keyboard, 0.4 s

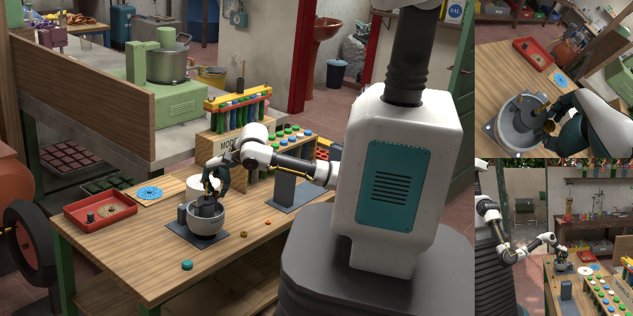R -19 739 1308, -1 100 1, -83 -1 55, 27, tips 15 25 124, 24 68 125, 6 68 125, -10 40 66, -21 39 60. Base. Camera 881, 3 43 90, 100 -6 0

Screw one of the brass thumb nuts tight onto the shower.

> f1 q14 x7 thumb 1 5 0 index 0 -5 0 middle 0 -5 0
